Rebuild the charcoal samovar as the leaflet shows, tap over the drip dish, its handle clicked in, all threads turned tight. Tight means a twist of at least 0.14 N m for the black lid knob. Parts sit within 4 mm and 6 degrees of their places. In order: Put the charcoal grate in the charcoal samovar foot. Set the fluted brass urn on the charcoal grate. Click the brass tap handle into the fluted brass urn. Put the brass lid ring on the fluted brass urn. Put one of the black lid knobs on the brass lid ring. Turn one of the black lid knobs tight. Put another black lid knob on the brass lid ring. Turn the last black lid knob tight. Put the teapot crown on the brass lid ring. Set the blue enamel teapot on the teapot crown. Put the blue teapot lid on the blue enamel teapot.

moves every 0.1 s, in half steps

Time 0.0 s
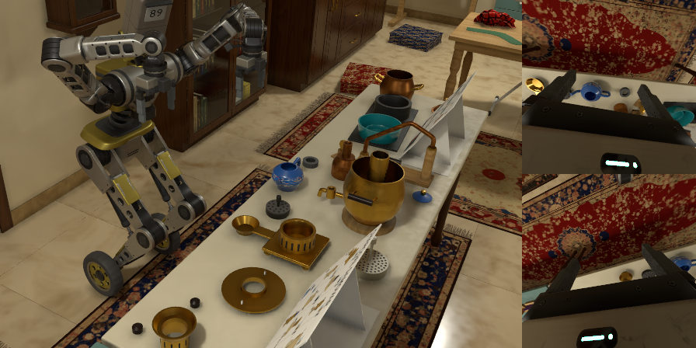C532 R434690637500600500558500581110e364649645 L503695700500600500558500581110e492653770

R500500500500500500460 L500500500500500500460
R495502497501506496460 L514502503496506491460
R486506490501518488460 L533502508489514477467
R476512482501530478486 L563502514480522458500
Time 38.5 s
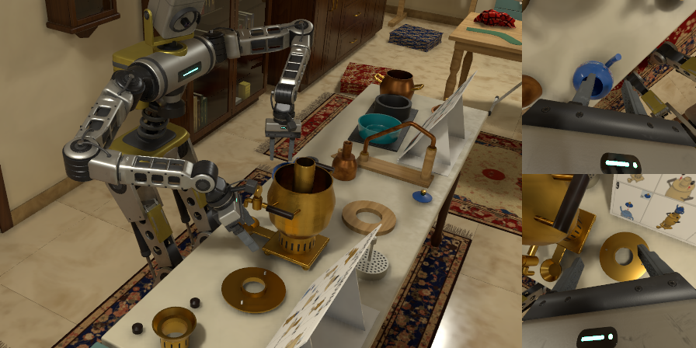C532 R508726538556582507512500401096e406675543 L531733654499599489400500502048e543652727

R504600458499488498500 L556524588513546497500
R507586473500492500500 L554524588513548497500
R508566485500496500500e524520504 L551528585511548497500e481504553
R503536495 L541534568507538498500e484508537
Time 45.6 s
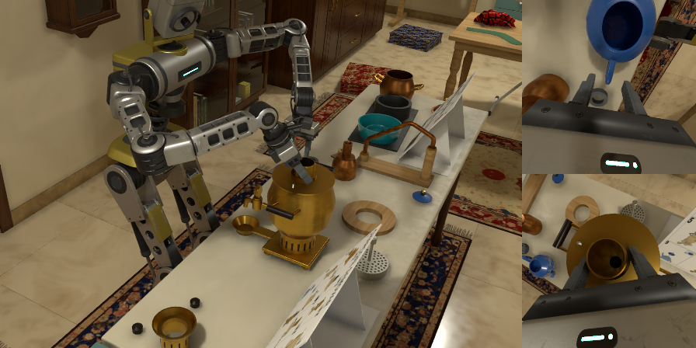C532 R542700577557582510518500402079e445671547 L547743679500600501412499547048e538657743

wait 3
R500504502
hold
hold
R496480501
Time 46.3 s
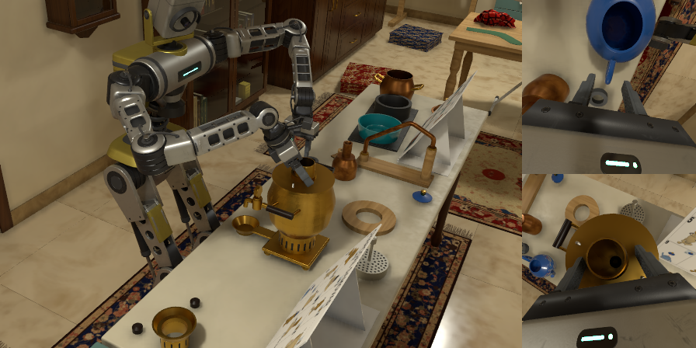C532 R542700578556582510518500402088e445671547 L547743679500600501412499547048e538657743

R486456499
R457444489500496502500
R428456482499492506500
R410490473498490510500
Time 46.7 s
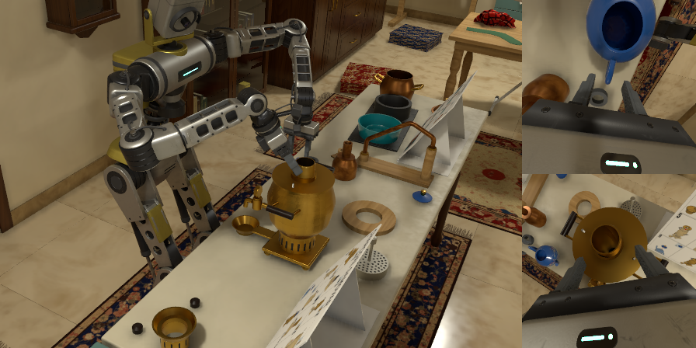C532 R531690575554583511521500402088e439667544 L547743679500600501412499547048e538657743

R403522467497490512467
R407548458499490514500
R414558449498490516500
R424564442496492517500
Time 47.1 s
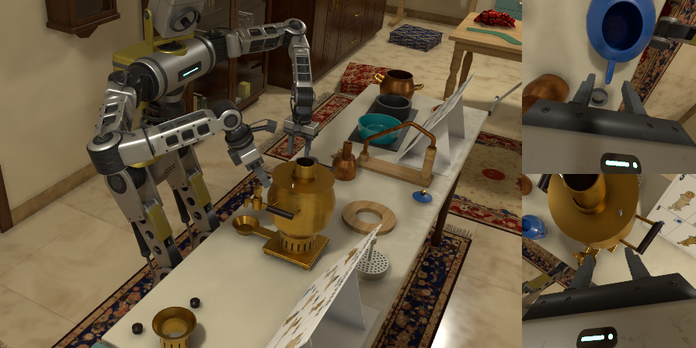C532 R512700566544589513528500404055e422668541 L547743679500600501412499547048e538657743

R434566436493494519500
R442568428493494519500
R447570423495496519500e465500501
R450570421495496521500
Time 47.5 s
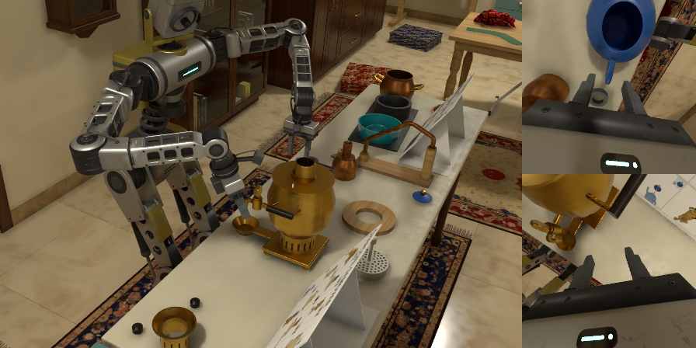C532 R501713552533594511531500405055e411669541 L547743679500600501412499547048e538657743

R452566420493494521500
R450566419491490520500
R448564421491488520500
R443562424491488520500
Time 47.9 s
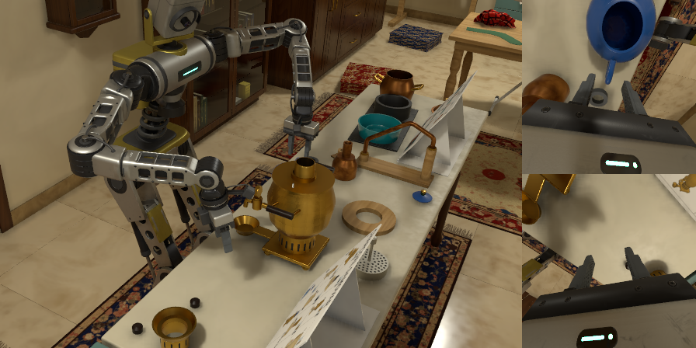C532 R488729533515599507539500408055e409671542 L547743679500600501412499547048e538657743

R440564427491486520500
R439566431489484518500
R441568438490484516500
R454564453493488513500
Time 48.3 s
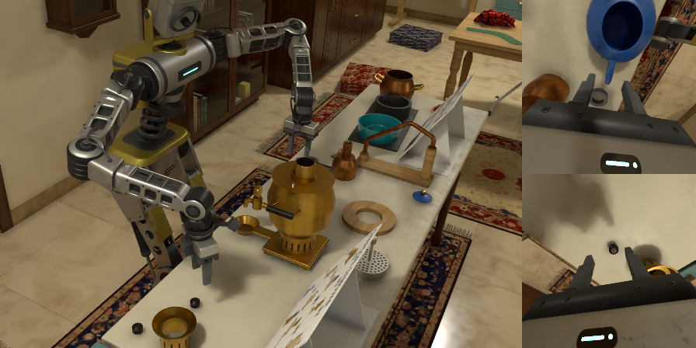C532 R475743519502600501549500413055e408673542 L547743679500600501412499547048e538657743

R470556472496492507500
R487534486497496503500
hold
hold
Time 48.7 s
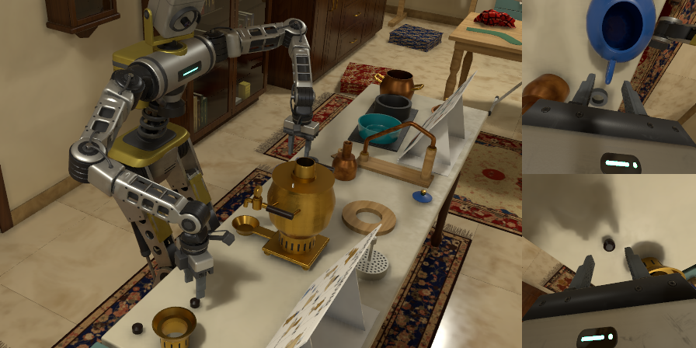C532 R473749517499600500551500414055e408675542 L547743679500600501412499547048e538657743

hold
hold
R500518500500500498487
R500540498
R500554498
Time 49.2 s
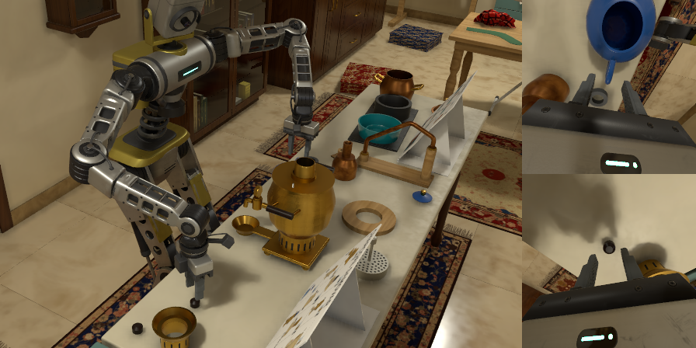C532 R473753516500600500551500414042e409677543 L547743679500600501412499547048e538657743

R500552500
R500540502
R500526500
R500512500
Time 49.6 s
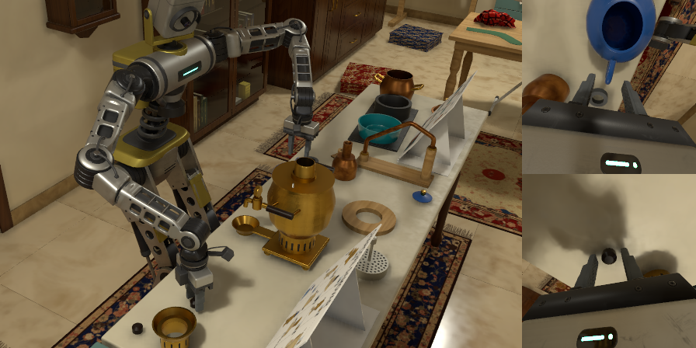C532 R473762516500600500551500414042e411680543 L547743679500600501412499547048e538657743

hold
hold
R500500500500500500460
R500500500500500500460
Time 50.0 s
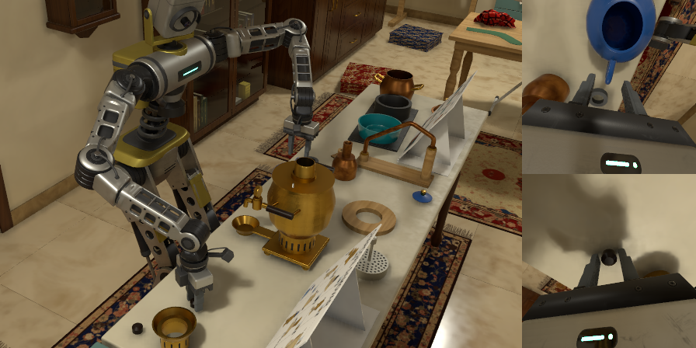C532 R473763516500600500551500414025e411680543 L547743679500600501412499547048e538657743

R500500500500500500466
hold
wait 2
R503470503500496500500
R510440509500490500500
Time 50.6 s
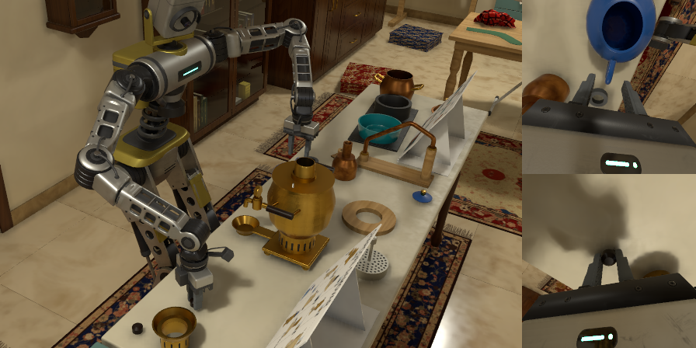C532 R473760517500600500552500415024e411680543 L547743679500600501412499547048e538657743

R523420522500478500500
R536414536500464500500e506470493
R548412545500454500500
R553416551500448502500
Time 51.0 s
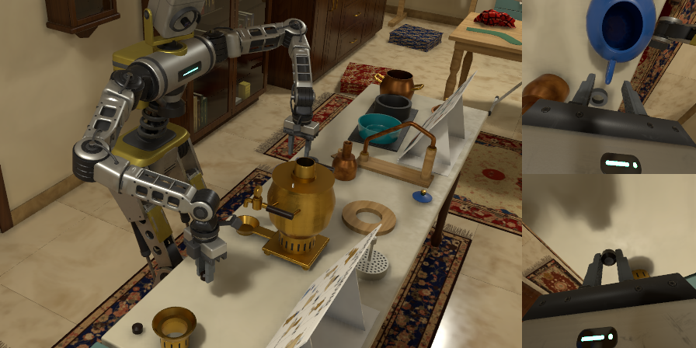C532 R480742523501600500571499430024e411674542 L547743679500600501412499547048e538657743

R555420553500444502500
R555418553498442501500
R553418552498442501500
R553416551498444501500
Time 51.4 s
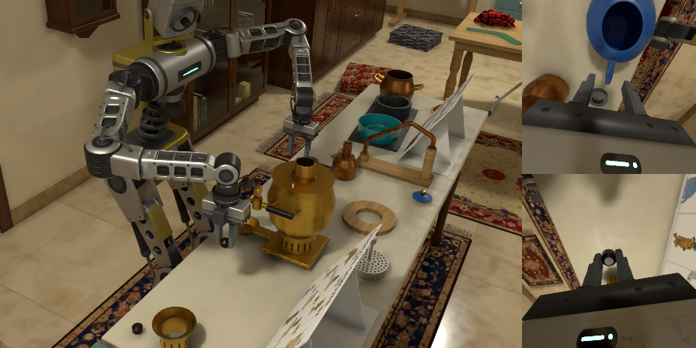C532 R492725535500600498594499466024e420670541 L547743679500600501412499547048e538657743

R554416549498444501500
R554416547496442501500
R557418545496440501500
R561420546498438500500
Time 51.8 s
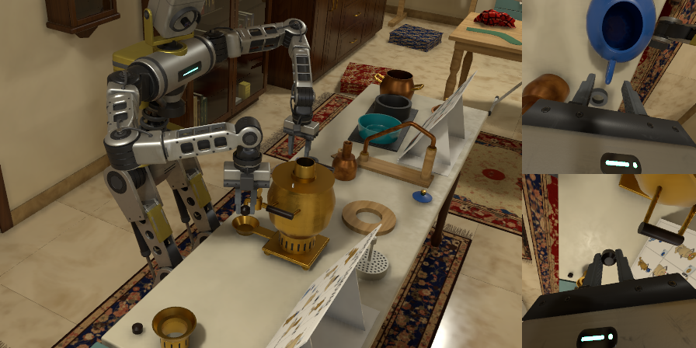C532 R504707545501600495600500508024e433665542 L547743679500600501412499547048e538657743

R570430551500436500500
R577442554502434500500
R585456556503434503500e587458540
R587466555503436503500e585454548
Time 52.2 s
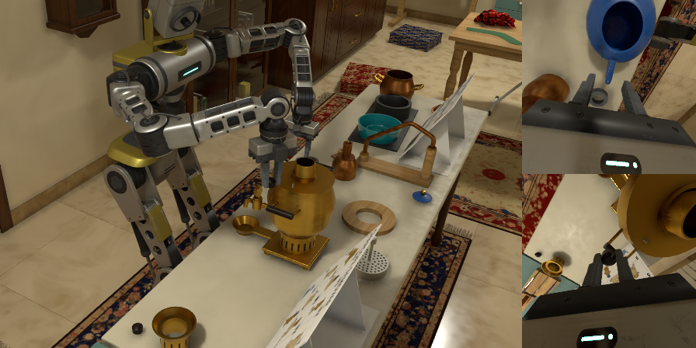C532 R520694556501600498584500554024e450658549 L547743679500600501412499547048e538657743

R575474546504444501500e572466549
R557484535504458501500
R531492518502478500500
R511496507500492500500
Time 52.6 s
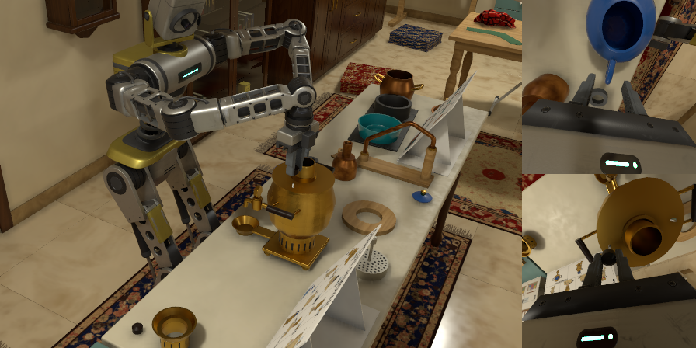C532 R533690564500600500563500577024e463652558 L547743679500600501412499547048e538657744

hold
hold
R500524500
R500544500
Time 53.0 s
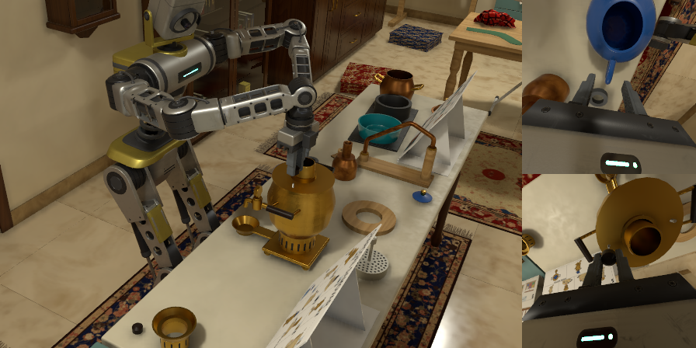C532 R533691564500600500563500578024e463653558 L547743679500600501412499547048e538657744

R498544500
R500530500
R500522500
R500518500
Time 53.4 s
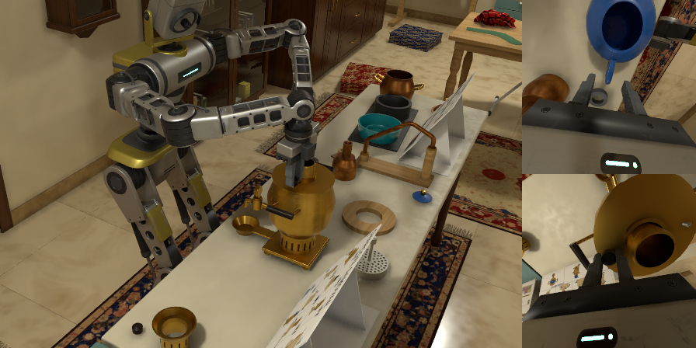C532 R533698564500600500563500578024e462657557 L547743679500600501412499547048e538657744

hold
R500506500
hold
hold
R500506500500544502500
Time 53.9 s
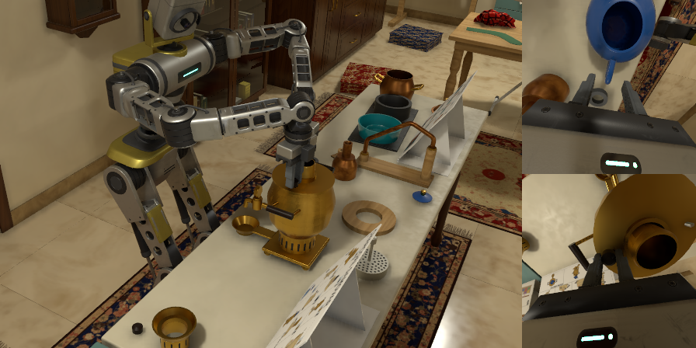C532 R533699564500600500563500578024e462657556 L547743679500600501412499547048e538657744

R500506500500588502500
R500506500500608500500
R500506500500610500500
R500506500500610500500
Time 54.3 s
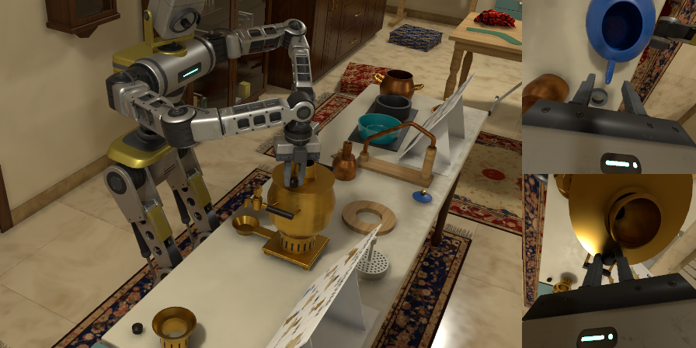C532 R533699564500600500600500508024e462657557 L547743679500600501412499547048e538657744

R500506500500608500500
R500506500502608500500
R500506500500610500500
R500506500500610500500
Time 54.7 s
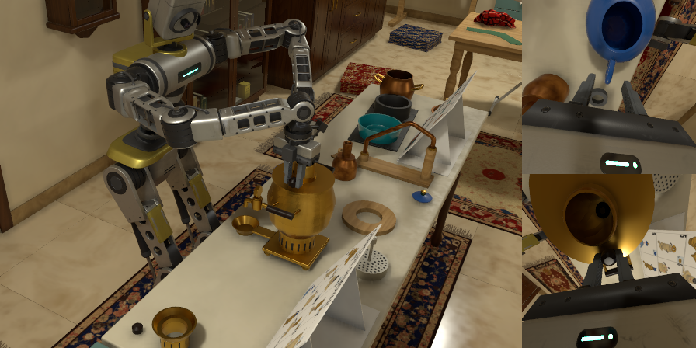C532 R533699564500600500575500434024e462658557 L547743679500600501412499547048e538657744

R500506500500610500500
R500506500500610500500
R500506500500610500500
R500506500500610500500
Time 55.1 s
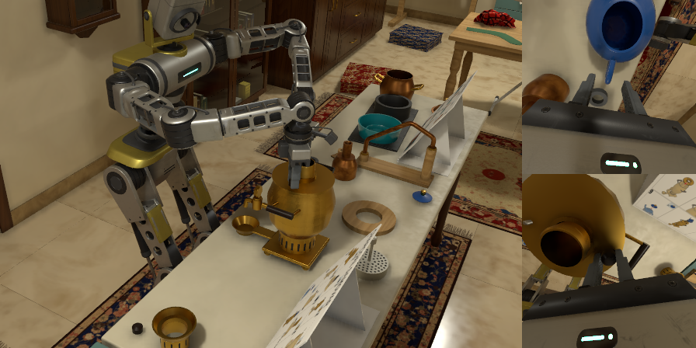C532 R533699564500600500505500400024e462658557 L547743679500600501412499547048e538657744

R500506498500610500500
R500506498500610500500
R500506498500610500500
R500506498500610500500
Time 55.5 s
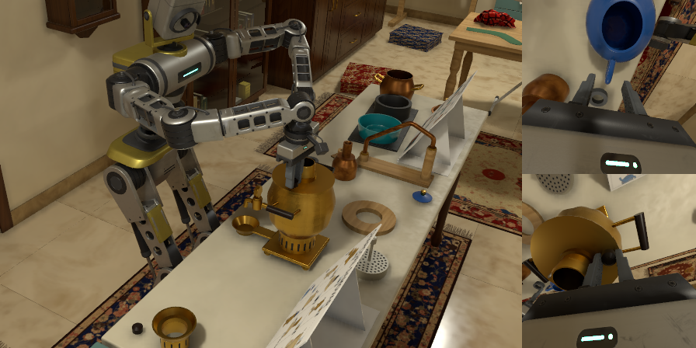C532 R533699564500600500432500427024e462658557 L547743679500600501412499547048e538657744

R500506498500610500500
R500504498500610500500
R500504498500610500500
R500504498500610498500
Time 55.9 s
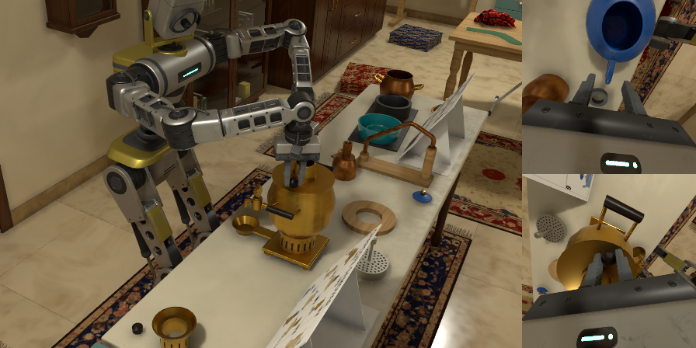C532 R533700564500600500400500498024e462659557 L547743679500600501412499547048e538657744

R500504498500610500500
R500504498500610500500
R500504498500602500510
R500504498500564500507
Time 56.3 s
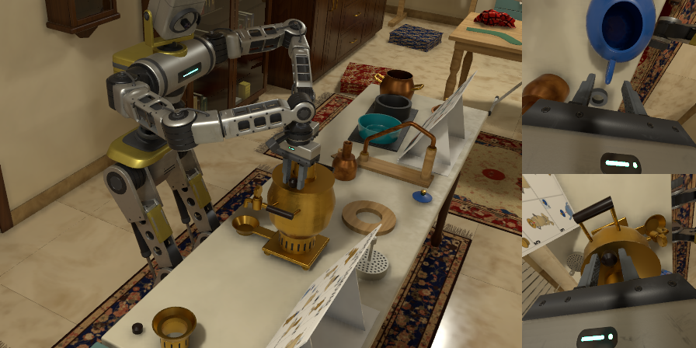C532 R533700564500600500421500561034e462659557 L547743679500600501412499547048e538657744

R500502500500516500500
R500500502500458500500
R500500500500412500500
R500500500500392500500
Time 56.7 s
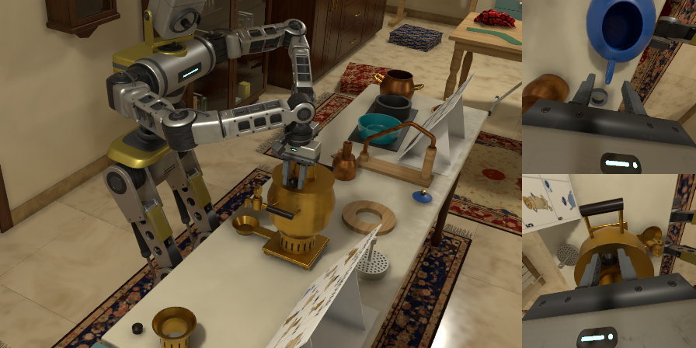C532 R533700564500600500406500533031e462659557 L547743679500600501412499547048e538657744

R500500500500388500500
R500500500500386500500
R500500500500386500500
R500500500500388500500
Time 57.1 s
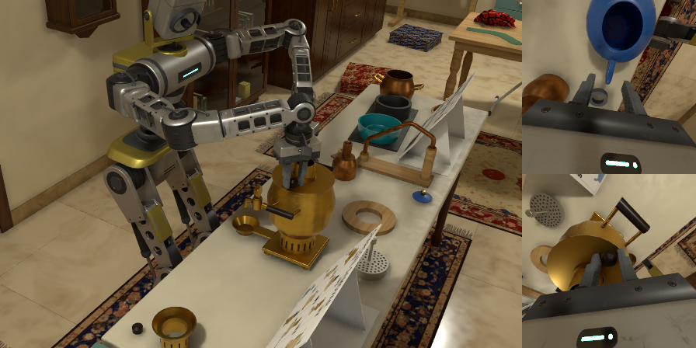C532 R533700564500600500412500452031e462659557 L547743679500600501412499547048e538657744

R500500500500388500500
R500500500500386500500
R500500500500386500500
R500500500500386500500
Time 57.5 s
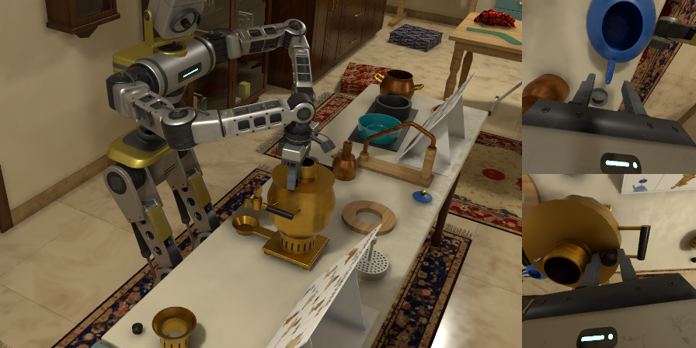C532 R533700564500600500477500403031e462659557 L547743679500600501412499547048e538657744

R500500500500388500500
R500500498500388500500
R500500498500386500500
R500500500500386500500
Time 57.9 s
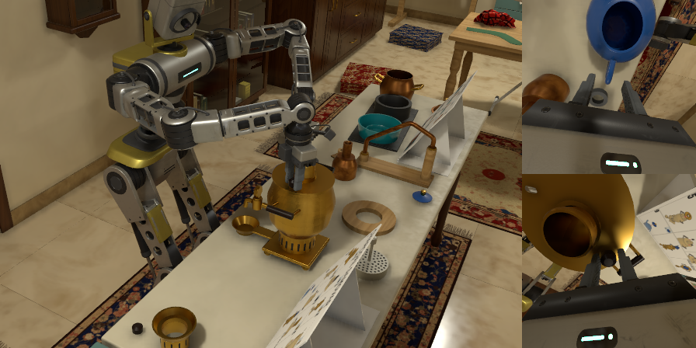C532 R533700564500600500557500418031e462658557 L547743679500600501412499547048e538657744

R500498500500388500500
R500498500500388500500
R500500500500386500500
R500500500500386500500
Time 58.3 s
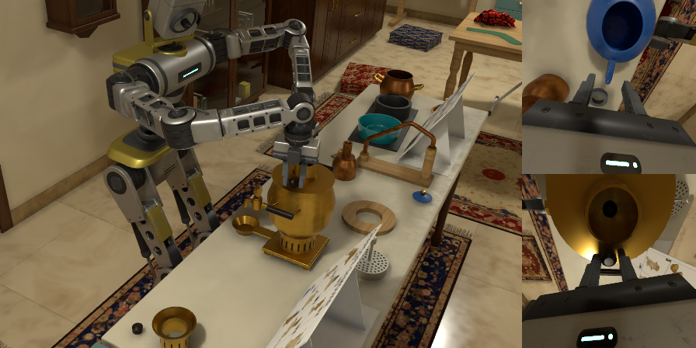C532 R533700564500600500599500488031e462658556 L547743679500600501412499547048e538657744

R500500500500388500500
R500500500500388500500
R500500500500386502500
R500500500500386502500
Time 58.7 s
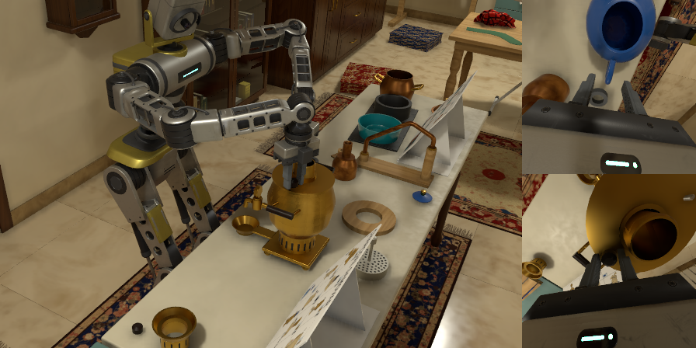C532 R533700563500600500576500565031e462658556 L547743679500600501412499547048e538657744

R500500502500394500500
R500500500500434500500
R500500500500476500500
hold
